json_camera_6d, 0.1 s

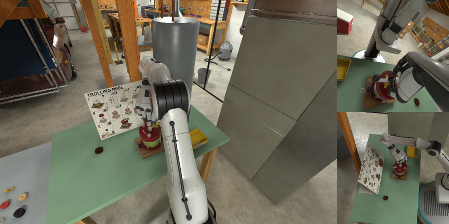R -79 50 789, 1 80 60, -1 60 -80, 1, tips 23 50 155, 27 80 158, 9 64 89, -14 60 80, -31 60 72. Base. Camera 722, 0 -77 -63
{"arm": {"position": [-0.079, 0.050, 0.789], "rotation": [1.000, -0.004, -0.010, -0.006, 0.598, -0.802], "gripper": 0.001, "thumb": [0.023, 0.050, 0.155], "index": [0.027, 0.080, 0.158], "middle": [0.009, 0.064, 0.089], "ring": [-0.014, 0.060, 0.080], "little": [-0.031, 0.060, 0.072]}, "base": [0.000, 0.000, 0.000]}

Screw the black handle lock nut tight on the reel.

{"arm": {"position": [-0.077, 0.050, 0.791], "rotation": [0.971, 0.152, -0.183, -0.238, 0.577, -0.781], "gripper": 0.000, "thumb": [0.025, 0.058, 0.151], "index": [0.028, 0.071, 0.153], "middle": [0.009, 0.064, 0.089], "ring": [-0.015, 0.060, 0.080], "little": [-0.031, 0.060, 0.072]}, "base": [0.000, 0.000, 0.000]}
